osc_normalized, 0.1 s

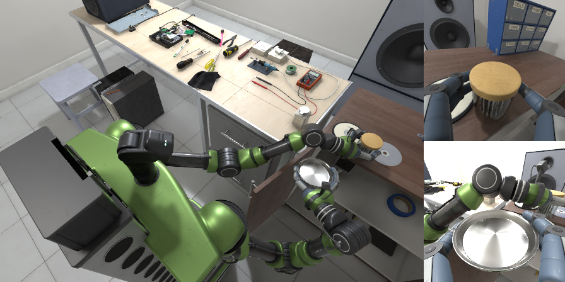R 462 -324 862, 85 50 -18, 52 -85 9, 103, tips 0 -61 146, 12 56 148, -12 61 147. L 711 -419 850, 83 -49 -26, -51 -86 1, 68, tips 0 43 145, 12 -42 146, -12 -43 147. Camera -48 -347 1583, 41 43 -80, 68 -73 -4

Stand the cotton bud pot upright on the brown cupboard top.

[0.033, -0.068, -0.100, 0.009, 0.006, -0.080, -0.39, 0.000, 0.000, 0.000, 0.000, 0.000, 0.000, 0.000, 0.000, 0.000, 0.000, 0.000, 0.000, 0.000, 0.000, 0.000, -0.15, 0.000, 0.010, 0.001, 0.000, -0.010, 0.001, 0.000, -0.010, 0.000]
